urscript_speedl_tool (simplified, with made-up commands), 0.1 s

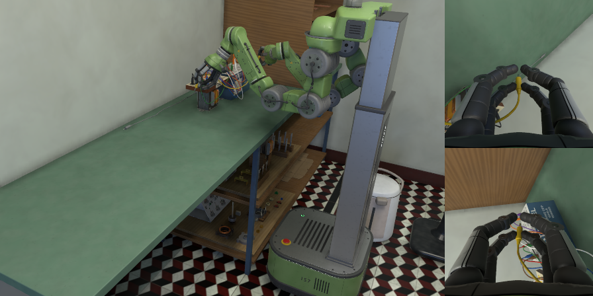R 227 513 2123, -26 34 90, 9 94 -33, 3, tips 18 -9 146, 18 10 147, -18 11 147, -18 -11 147. L -78 544 1725, -58 81 -7, -72 -55 -43, 3, tips 18 10 147, 18 -9 146, -18 -11 147, -18 11 147. Base. Camera 742, 1 44 90, 100 -3 0

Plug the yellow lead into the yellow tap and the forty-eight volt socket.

right: speedl(in_tool([-0.048, -0.028, 0.056, -0.38, 0.24, 0.53]), a=5)
right: rq_move(249)
right: set_thumb([0.000, 0.000, 0.000])
right: set_index([0.000, 0.000, 0.000])
right: set_middle([0.000, -0.010, 0.000])
right: set_ring([0.000, 0.000, 0.000])
left: speedl(in_tool([-0.086, 0.008, -0.025, 0.04, -0.56, -0.24]), a=5)
left: rq_move(249)
left: set_thumb([0.000, 0.000, 0.000])
left: set_index([0.000, 0.000, 0.000])
left: set_middle([0.000, 0.000, 0.000])
left: set_ring([0.000, 0.000, 0.000])
set_base([0.000, 0.000, 0.00])
